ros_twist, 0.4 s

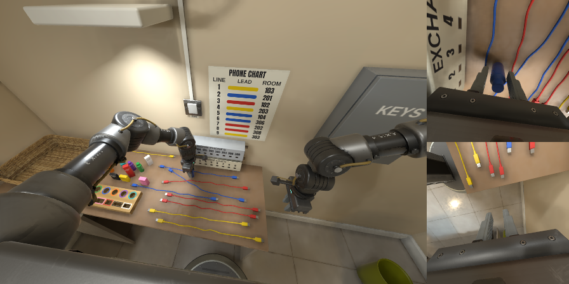R 379 -252 998, 0 0 -100, 100 -4 0, 22. L 573 195 842, 0 0 -100, -100 4 0, 40. Base. Camera 130 10 1571, 69 9 -72, 12 -99 0

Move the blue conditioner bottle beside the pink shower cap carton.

right_twist: {linear: {x: 0.000, y: 0.000, z: 0.000}, angular: {x: 0.00, y: 0.00, z: 0.00}}
right_gripper: {position: 0.022}
left_twist: {linear: {x: 0.000, y: 0.000, z: 0.000}, angular: {x: 0.00, y: 0.00, z: 0.00}}
left_gripper: {position: 0.034}
cmd_vel: {linear: {x: 0.000, y: 0.000}, angular: {z: 0.000}}
